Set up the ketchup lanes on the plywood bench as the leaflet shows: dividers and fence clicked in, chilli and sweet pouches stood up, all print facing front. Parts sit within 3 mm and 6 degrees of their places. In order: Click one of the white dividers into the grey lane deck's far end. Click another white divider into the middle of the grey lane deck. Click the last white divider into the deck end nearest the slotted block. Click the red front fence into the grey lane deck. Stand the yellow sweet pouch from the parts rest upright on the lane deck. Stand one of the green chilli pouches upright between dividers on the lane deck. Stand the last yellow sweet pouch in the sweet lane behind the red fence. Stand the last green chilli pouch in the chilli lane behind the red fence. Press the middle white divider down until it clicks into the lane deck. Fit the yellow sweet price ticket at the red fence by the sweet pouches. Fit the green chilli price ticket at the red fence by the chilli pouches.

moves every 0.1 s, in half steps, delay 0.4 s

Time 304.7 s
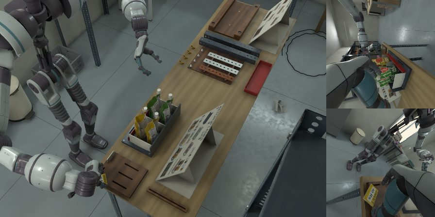C554 R424866415532594512469498595052t521509653i521607655m509554593e316800420 L485824560568557454556499583090t521497653i530387654m506387654e431793712

R500510500
R500508500
R498506501
hold
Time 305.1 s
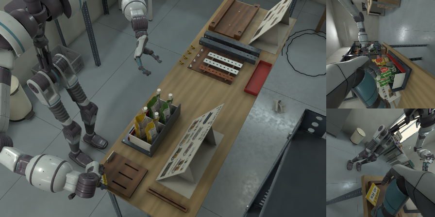C554 R424868414532594512469498595052t521509653i521607655m509554593e317801421 L485824560568557454556499583090t521497653i530387654m506387654e431793712

R500502500
R500502500
R500504500
hold
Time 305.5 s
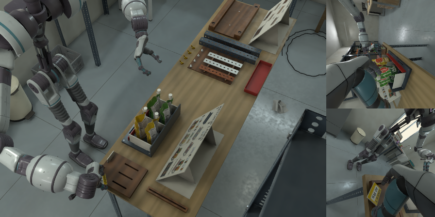C554 R424870414532594512469498595052t521509653i521607655m509554593e317802421 L485824560568557454556499583090t521497653i530387654m506387654e431793712

R499502498
R500502500
R500504500
hold
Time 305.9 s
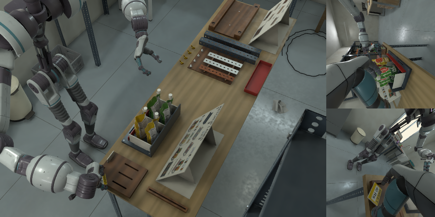C554 R424870414532594512469498595052t521509653i521607655m509554593e317802421 L485824560568557454556499583090t521497653i530387654m506387654e431793712

hold
R500502500
hold
R500504500
hold
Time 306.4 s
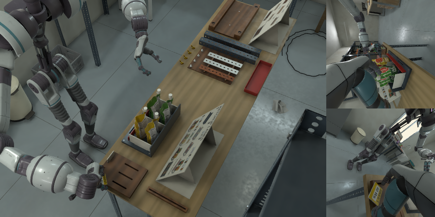C554 R424871414532594512469498595052t521509653i521607655m509554593e317803421 L485824560568557454556499583090t521497653i530387654m506387654e431793712

hold
hold
R498500501t500506500i500496500
R499498503497500499500t500509500i500493500
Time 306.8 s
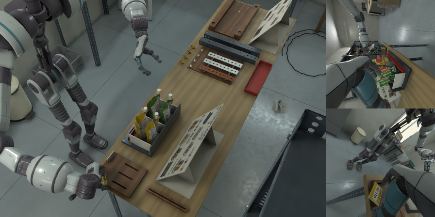C554 R424871414532594512469498595052t521509653i521607655m509554593e317803421 L485824560568557454556499583090t521497653i530387654m506387654e431793712

R499498503t500512500i500490500
Rt500505500i500488500
Rt500503500i500495500
Rt500502500i501495500
Rt500503500i501495500
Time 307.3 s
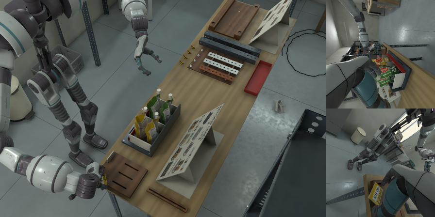C554 R424871415532594511469499595044t521515653i521604655m509554593e317803421 L485824560568557454556499583090t521497653i530387654m506387654e431793712

R502502499t500503500
hold
hold
hold
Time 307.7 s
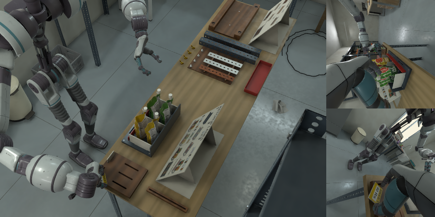C554 R424871415532594512469499595037t521520653i521601655m509554593e317802421 L485824560568557454556499583090t521497653i530387654m506387654e431793712

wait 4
Ri500499500
Rt500501500i501496500m500500498
Rt500502500m500500496
hold
Rm500500496
Rm500500496
hold
